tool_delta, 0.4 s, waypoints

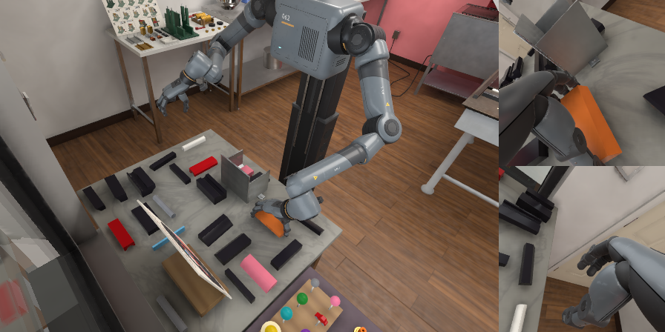R -264 651 988, -7 99 12, -94 -3 -34, 64, tips 17 7 124, 27 87 125, 6 87 124, -13 40 66. L 131 827 585, -4 100 -5, 69 -1 -73, 96, tips 16 16 119, 30 -116 116, 6 -116 120, -18 -112 119. Base. Camera 854, 4 69 72, 100 -6 0

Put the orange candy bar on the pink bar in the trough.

R500500500500500500499t500500500i500500500m500500500r500500500 L509493481501500522500t502479505i499510504m500510502r500500500 B500500500
